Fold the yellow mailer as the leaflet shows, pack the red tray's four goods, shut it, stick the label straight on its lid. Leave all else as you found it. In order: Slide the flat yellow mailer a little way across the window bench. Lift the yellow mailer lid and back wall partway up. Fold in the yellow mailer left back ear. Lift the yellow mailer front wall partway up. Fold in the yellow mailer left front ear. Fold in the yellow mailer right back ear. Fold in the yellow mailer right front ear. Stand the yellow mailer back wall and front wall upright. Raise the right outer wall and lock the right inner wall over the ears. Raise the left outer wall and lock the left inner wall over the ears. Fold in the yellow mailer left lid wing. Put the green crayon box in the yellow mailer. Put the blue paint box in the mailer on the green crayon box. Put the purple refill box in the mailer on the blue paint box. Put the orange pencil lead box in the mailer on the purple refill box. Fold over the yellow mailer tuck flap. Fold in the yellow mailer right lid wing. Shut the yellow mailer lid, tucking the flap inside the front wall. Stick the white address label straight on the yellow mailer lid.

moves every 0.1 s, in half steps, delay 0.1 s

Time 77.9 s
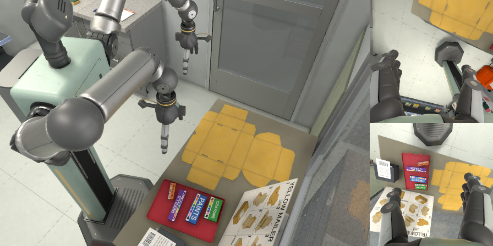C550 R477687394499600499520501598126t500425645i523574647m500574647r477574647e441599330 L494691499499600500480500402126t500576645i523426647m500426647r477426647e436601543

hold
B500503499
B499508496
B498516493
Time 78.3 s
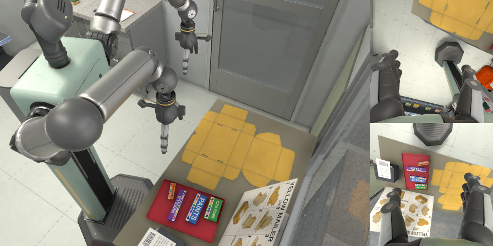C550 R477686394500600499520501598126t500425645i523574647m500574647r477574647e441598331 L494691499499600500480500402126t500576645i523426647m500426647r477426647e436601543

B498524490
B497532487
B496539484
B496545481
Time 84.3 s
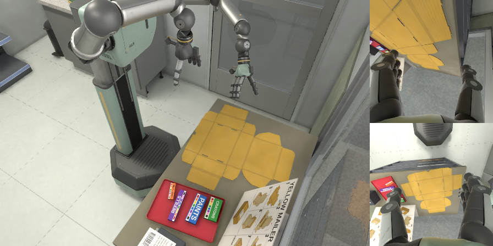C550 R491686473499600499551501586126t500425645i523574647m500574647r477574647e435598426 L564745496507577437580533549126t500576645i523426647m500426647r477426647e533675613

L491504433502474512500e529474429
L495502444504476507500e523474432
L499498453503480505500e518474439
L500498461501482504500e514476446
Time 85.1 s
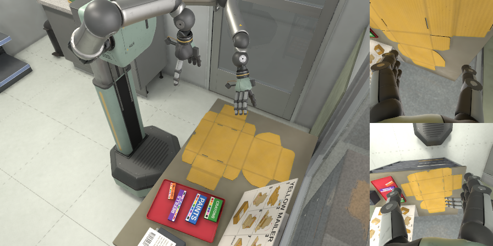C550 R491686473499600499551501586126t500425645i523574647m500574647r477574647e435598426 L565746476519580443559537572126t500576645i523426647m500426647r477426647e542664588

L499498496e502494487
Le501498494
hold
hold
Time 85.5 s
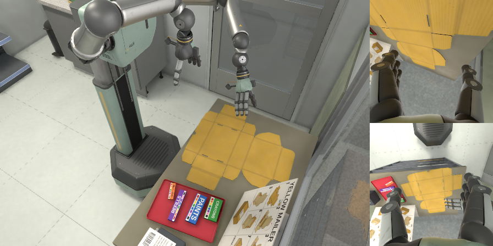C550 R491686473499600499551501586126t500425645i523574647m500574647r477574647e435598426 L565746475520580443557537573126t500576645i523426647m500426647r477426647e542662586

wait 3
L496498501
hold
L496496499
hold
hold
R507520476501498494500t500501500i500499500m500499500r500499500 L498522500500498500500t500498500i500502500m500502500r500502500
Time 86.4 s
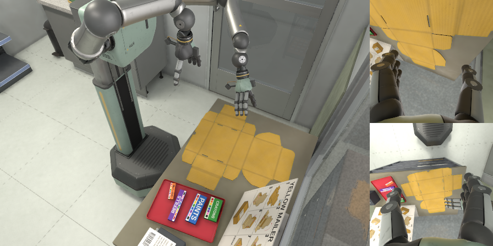C550 R491686473499600499551501586126t500425645i523574647m500574647r477574647e435598426 L565745475519580443558537573126t500576645i523426647m500426647r477426647e542662586

R519544453502496489500t500505500i500495500m500495500r500495500 L498546500t500495500i500505500m500505500r500505500
R523552444504496487500t500508500i500492500m500492500r500492500 L498558500t500492500i500508500m500508500r500508500
R523552442504496487500t500510500i500491500m500491500r500491500 L498552498t500490500i500509500m500509500r500509500
R522550445504496487500t500510500i500490500m500490500r500490500 L498530500t500490500i500510500m500510500r500510500
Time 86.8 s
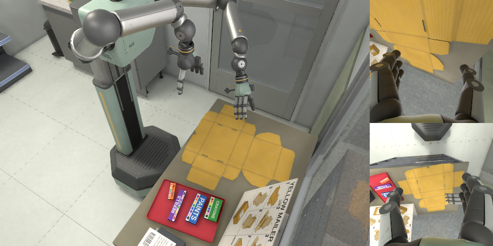C550 R495694465506600501550497587121t500430645i523568647m500568647r477568647e434604419 L565754475520580444557538573121t500571645i523432647m500432647r477432647e542667585

R522548447503496485500t500508500i500490500m500490500r500490500 L496508503t500496501i500501500m500501500r500501500
R520548449503496485500t500507499i500489499m500489499r500489499e483536467 Lt500488502i500506501m500506501r500506501
R522550447502498487500t500506499i500489499m500489499r500489499 Lt500503500i500502500m500502500r500502500
R523550444502498487500t500506500i500489500m500489500r500489500 Lt500501498i500503499m500503499r500503499
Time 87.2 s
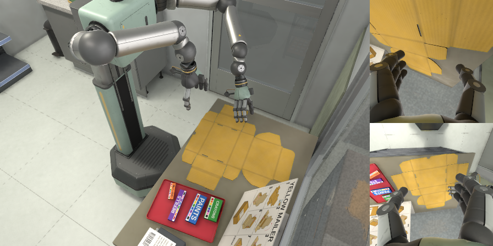C550 R500705453515599504546489588098t500440646i523555647m500555647r477555647e430612410 L565758475520580443557537573105t500562646i523439647m500439647r477439647e542669585

R523550444503496485500t500507499i500489500m500489500r500489500 Lt500500498i500501499m500501499r500501499
R522550445503496485500t500508499i500489500m500489500r500489500 Lt500490500i500504500m500504500r500504500
R522550445503496485500t500509500i500489500m500489500r500489500 Lt500475501i500512501m500512501r500512501
R522550447504496487500t500510500i500489500m500489500r500489500 Lt500500499i500499500m500499500r500499500
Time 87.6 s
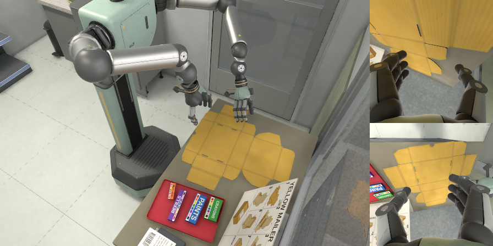C550 R506717441525597507542483589077t500447645i523542646m500542646r477542646e426622403 L565758475520580444557537573099t500559645i523443647m500443647r477443647e542669585

R524548446502496487500t500510500i500489500m500489500r500489500e490538482 Lt500507499
R524550446502496487500t500510500i500495500m500495500r500495500e491536484
R524550446503498485500t500510500i500496500m500496500r500496500e491542484
R524550446503498485500t500511500
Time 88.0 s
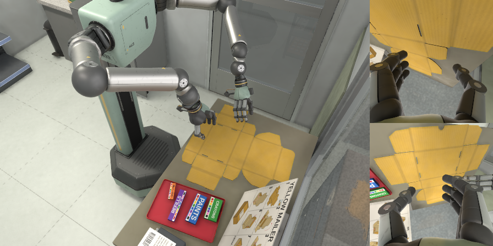C550 R512728429533594510537477590055t500458645i523530647m500530647r477530647e423631399 L565758475520580444557537573097t500558646i523443647m500443647r477443647e542669585

R522548447502496487500t500503500e491554484
R522550447502496487500t500512498i500492499m500492499r500492499e493562485
R524550446503496485500t500502500i500499500m500499500r500499500
R524550446503496485500t500504500
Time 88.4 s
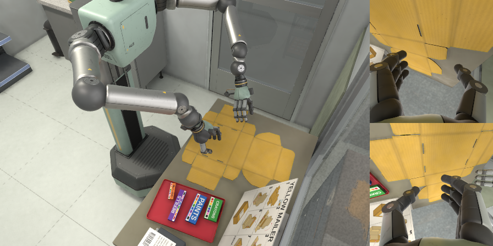C550 R518740416542590513532472590043t500467645i523527646m500527646r477527646e420642395 L565758475520580444557537573099t500559645i523442647m500442647r477442647e542669585

R522550447504496487500
R522550449504498487500
R524550446503498485500
R524548448501496485500
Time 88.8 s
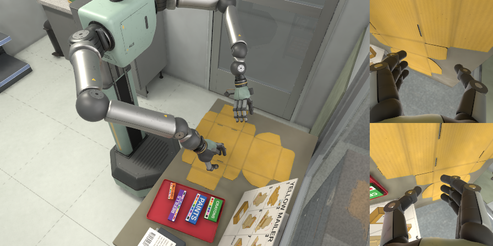C550 R524751404550585517527466590040t500470645i523527646m500527646r477527646e421652394 L565758475520580444557537573100t500559645i523442647m500442647r477442647e542669585

R521546451502496487500
R511528471
R502508491
hold
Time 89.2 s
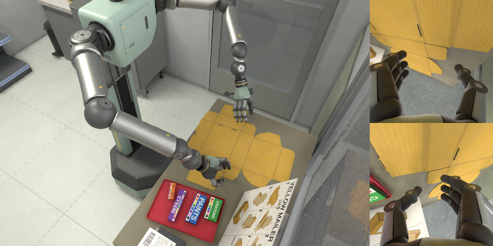C550 R528761394556580520521463590039t500470645i523527646m500527646r477527646e423661395 L565758474520580444557537573100t500559645i523442647m500442647r477442647e542669585

hold
hold
hold
R498498502
L500500502
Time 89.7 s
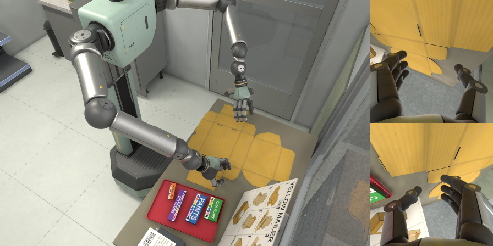C550 R528761394556580520522463590039t500470645i523527646m500527646r477527646e423661395 L565758475520580444557537573100t500559645i523442647m500442647r477442647e542669585

R498496502
R498496502
hold
hold
R496512503 L498516502
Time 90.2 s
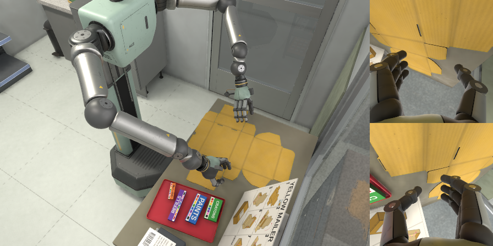C550 R528760395556580520522463590039t500470645i523527646m500527646r477527646e423661395 L565758475520580444557537573100t500559645i523442647m500442647r477442647e542669585

R496526503 L497534505
R496532503 L497540505e498518488
R495528505 L495536505e498516488
R484516511 L487520509
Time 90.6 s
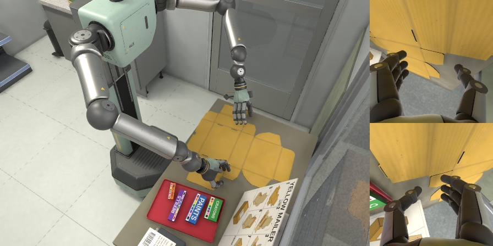C550 R528765395556580520522463590039t500470645i523527646m500527646r477527646e424664396 L565764475520580444557537573100t500559645i523442647m500442647r477442647e541672584

R472502514e487496495 L475512515
R463500520500502500500e476494491 L465510519500502502500
R456500523500504500500e467494488 L462510522500504502500
R452500526500506500500t500498501 L460510524498504502500t500502500
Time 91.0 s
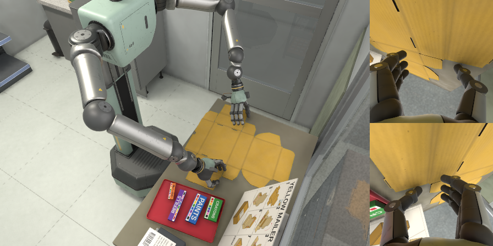C550 R523767397557580519522463590039t500471645i523527646m500527646r477527646e421664394 L561766477521580444558536573098t500558645i523442647m500442647r477442647e541673585

R450500526502506500500 L460508524499504504500t500503500
R449500529502504500500e447510490 L460508524499504504500
R448500527500504500500 L460510524499504504500t500503499
R448500527500506502500 L458510525501506504500t500503499
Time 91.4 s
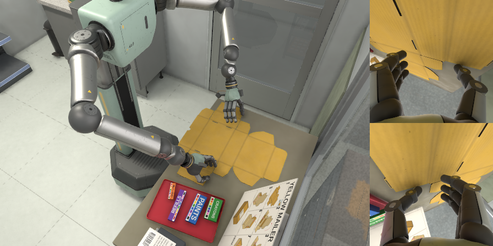C550 R513767403558580517525463589039t500471645i523527646m500527646r477527646e410664392 L554766481519580443561536571099t500559645i523442647m500442647r477442647e540673590

R449500529500506502500 L460510524501506504500
R449500529500506500500t500498500 L460508524499504504500t500503500
R452500526 L462508524499504504500t500503500e497498517
R469500518502502500500 L475508517t500503500e498500511
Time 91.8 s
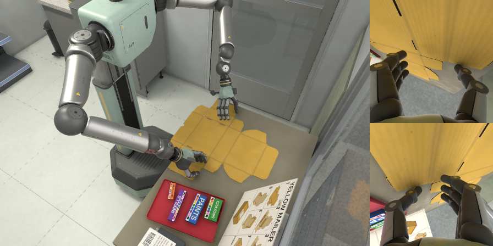C550 R502767409558580514530463588039t500471645i523527646m500527646r477527646e399664391 L546766485517580442564536568099t500559645i523442647m500442647r477442647e539673595

L487508509e498504502
Lt500503500
hold
R499496504 L498506502499500506500
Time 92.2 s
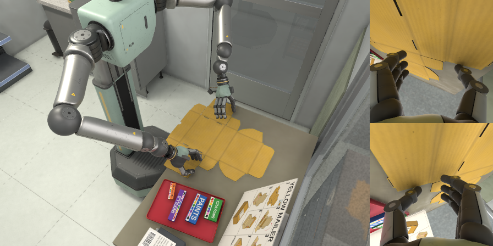C550 R498767411559580514530462588039t500470645i523527646m500527646r477527646e396664390 L543766487516580442565536567100t500560645i523442647m500442647r477442647e539672596

R496476523500502502500 L517488494496500509500
R493456544501504504500 L540470484491498514500
R486462570499504504500t500501500 L551468480482496520500t500501500
R479484590499502506500e518494500 L545480483478492525500t500498500
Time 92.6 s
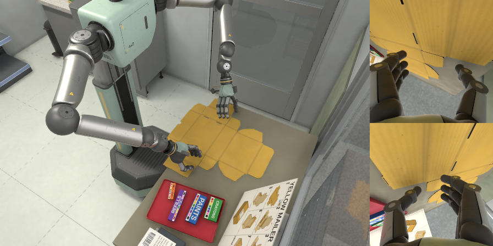C550 R497763415558581513532463587040t500469645i523527646m500527646r477527646e394662390 L548763484512579440562541567102t500562645i523442647m500442647r477442647e540671596

R477496598500502508500e533498500 L542488483477490527500
R479498598501502506500e539504502 L541490482477490527500
R477500598501500506500e546508505 L541494482477488527500
R477498598502500508500e556508507 L541492480477488527500
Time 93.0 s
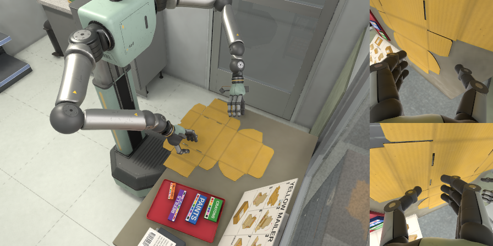C550 R492761436554583512536465586040t500470645i523527646m500527646r477527646e399662390 L557760480502569428547563562101t500560645i523442647m500442647r477442647e539675597

R475500599502502508500e565510509 L539492480477490527500
R475500599500502508500e578510513 L539492482477490527500
R478500592499500506500e582512522 L539492482477488527500
R480504586501500506500e580514525 L541492482477488527500
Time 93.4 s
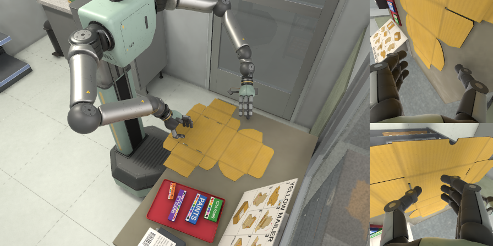C550 R487761457549587512539467586040t500470645i523527646m500527646r477527646e413664392 L566758475495556417527581553100t500560645i523442647m500442647r477442647e538681595

R485512566501502506500 L539494480478490525500
R489518545 L535494481480490524500
R491526526 L520496488487494515500
R494532509
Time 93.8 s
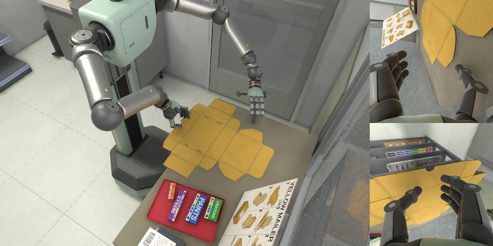C550 R484764472546588511541468586040t500470645i523527646m500527646r477527646e427668397 L576757470493540409505592540100t500560645i523442647m500442647r477442647e536689589

R494536501 L498496500498498500500
R496532501
R498522500 L498498500
hold
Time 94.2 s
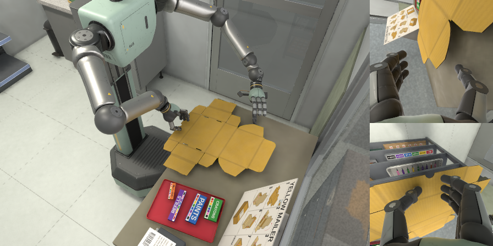C550 R483771473546588511541468586039t500471645i523527646m500527646r477527646e427674398 L576757470493538408502593537100t500560645i523442647m500442647r477442647e535690588

Rt500499500
hold
hold
hold
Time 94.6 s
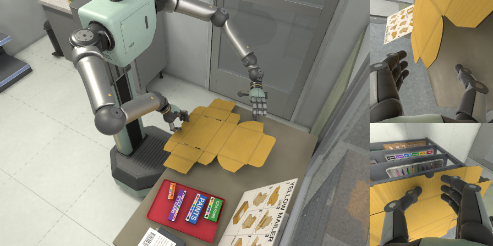C550 R483772473546588511541468586039t500471645i523527646m500527646r477527646e427674398 L576757470493538408502593537100t500560645i523442647m500442647r477442647e535690588

hold
L496496499
hold
hold
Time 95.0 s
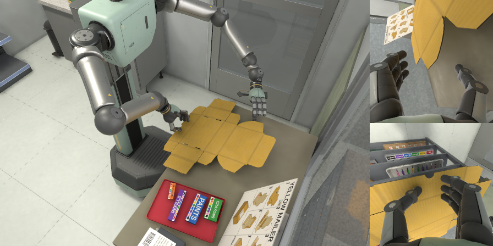C550 R484772473546588512541468586039t500471645i523527646m500527646r477527646e427674398 L576757469493538408502593537100t500560645i523442647m500442647r477442647e535690588

Rt500498501
hold
L489498488
L474498462
L462498444
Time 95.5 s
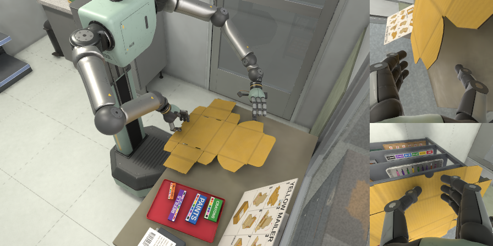C550 R484772473546588512541468586040t500470645i523527646m500527646r477527646e427674398 L576756468493538408502593537100t500560645i523442647m500442647r477442647e535690588

L460498441
R500486500497500496500t500499500 L471498457
R504460499489500488500e510482500 L486498480
R514450497486502480500e511482502
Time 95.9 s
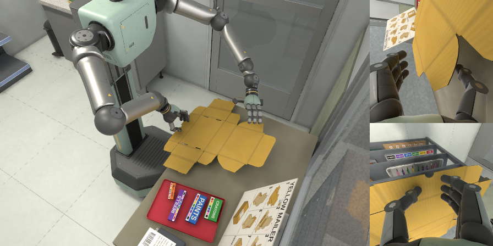C550 R484771473546588511540468586040t500470645i523527646m500527646r477527646e427674398 L568757457493538408502593538100t500560645i523442647m500442647r477442647e535692582

R527458493485506478500t500500499
R547474482487508476500t500501500
R566486472488510472500t500501500e500510502
R571496465488510470500e503516505 Lt500499500
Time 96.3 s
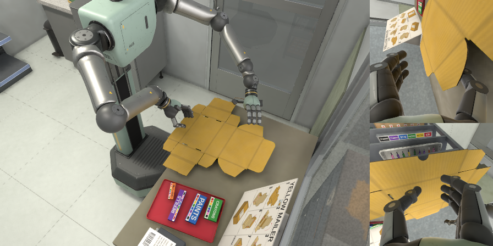C550 R491762471560580500538471588040t500470645i523527646m500527646r477527646e429673399 L568757456493537408502593537100t500560645i523442647m500442647r477442647e535693581

R569500466488510472500e508526511
R555508471489510478500e515530515
R531520483493506485500e511536516
R513532493e503540514
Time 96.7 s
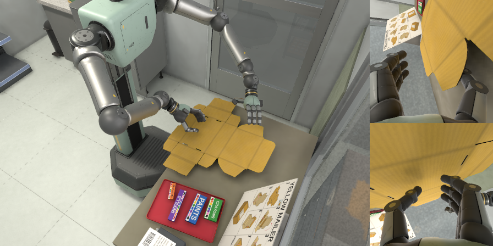C550 R506762463574567489540471587040t500470645i523527646m500527646r477527646e430677401 L568757456493538408502593537100t500560645i523442647m500442647r477442647e535693581

R502538500e492544512
R498530500e489534508 L493486505500502498500
L488468511496504493500t500499501
R495516505t500497501 L480456514493508487500e509476527
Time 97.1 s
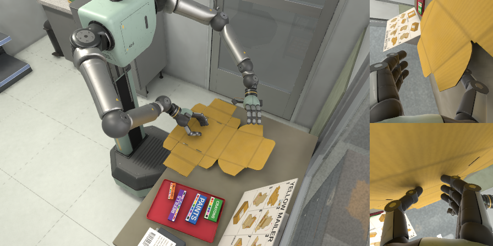C550 R508768462576564486540471587037t500473644i523527646m500527646r477527646e429685403 L567756457493537408503593537100t500560645i523442647m500442647r477442647e535692582

R497514505t500495501 L473450518493512483500
Rt500494502 L467450521490516480500
Rt500493502 L464456524487518474500
Rt500492502 L460462526488518470500t500497500
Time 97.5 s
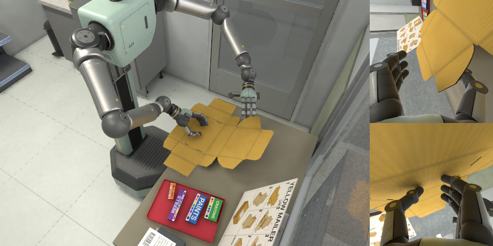C550 R508768462576563486539471587036t500474644i523528646m500527646r477527646e429685403 L562746460489532406518594530102t500562645i523442647m500442647r477442647e536687590

L456464527488520470500t500496500
Rt500491502 L455470529490520469500
Rt500490503 L451476530490518469500t500496501
Rt500490503i500501501 L449480531490518469500t500496501
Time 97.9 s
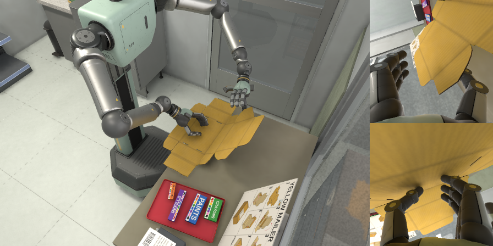C550 R508768462576563486540471587036t500474644i523527646m500527646r477527646e429685403 L553738466482527405543589517101t500561645i523442647m500442647r477442647e536683598

Rt500489503 L447484531492518469500
Rt500489503 L447490531494516469500
Rt500489503 L447496531493516467500t500496500e497480525
Rt500488503i500499499 L446500533491512467500e493486528
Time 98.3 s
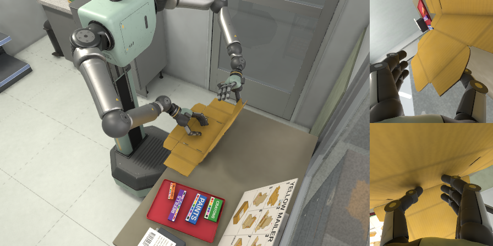C550 R508768463576563486540472587037t500473644i523529647m500527646r477527646e430685403 L542735473476525406564577505101t500560645i523442647m500442647r477442647e535680606

L444506534489508467500t500496500e490492531
L444512534486506470500e486504531
Rt500488502 L446516533484504471500
Rt500487502 L446524533482500471500
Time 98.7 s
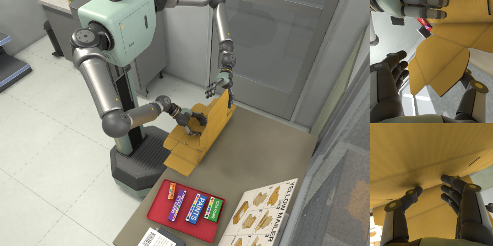C550 R508768463576563486540472587038t500472645i523527646m500527646r477527646e430685403 L530736481476523406581558494100t500559645i523442647m500442647r477442647e532678613

L449528531482500471500
L449534531482500473500t500497501
L451538530482500473500
Rt500487502 L462530522485500478500
